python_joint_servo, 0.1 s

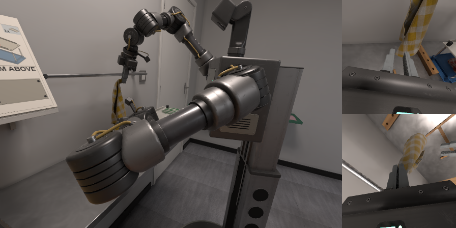R joints 138 2 -118 96 -72 27 136, 545 -86 401, 31 -18 -93, -60 73 -34, 2. L joints 65 38 -92 134 1 -59 74, 504 35 221, 72 -59 -37, -63 -77 1, 21. Torso joints 755. Base. Camera 216 726 487, 10 -96 -28, -99 -12 7
right.servo_j([2.407, 0.028, -2.057, 1.667, -1.253, 0.474, 2.377])
right.gripper.move(0.002)
left.servo_j([1.130, 0.665, -1.604, 2.331, 0.015, -1.030, 1.300])
left.gripper.move(0.021)
torso.move(0.755)
base.move(0.000, 0.000, 0.000)

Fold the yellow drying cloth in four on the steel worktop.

right.servo_j([2.401, 0.019, -2.056, 1.639, -1.264, 0.482, 2.424])
right.gripper.move(0.000)
left.servo_j([1.353, 0.555, -1.739, 2.325, -0.241, -1.179, 1.745])
torso.move(0.754)
base.move(0.000, 0.000, 0.001)
